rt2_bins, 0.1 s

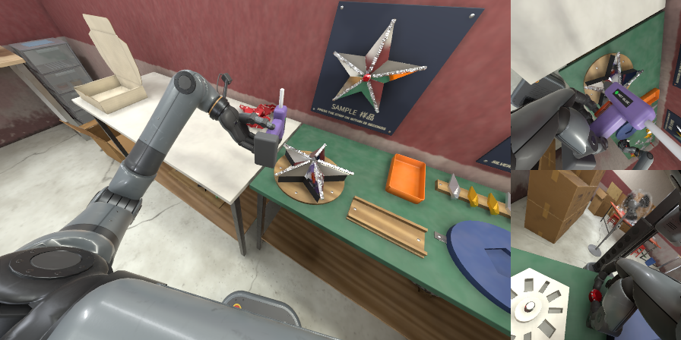R 243 -690 820, -1 1 -100, -68 73 1, 9, tips 17 28 107, 25 63 109, 6 45 63, -14 42 57. L 516 70 1052, -16 -99 3, -7 4 100, 38, tips 17 -22 124, 27 -86 125, 6 -66 126, -14 -66 120. Base. Camera 127 18 1340, 65 15 -75, 23 -97 0

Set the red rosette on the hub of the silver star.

0 128 128 138 128 128 128 255 128 127 129 128 129 129 128 128 128 128 128 128 128 128 128 128 128 128 196 128 128 128 128 128 128 128 128 128 128 128 128 128 128 128
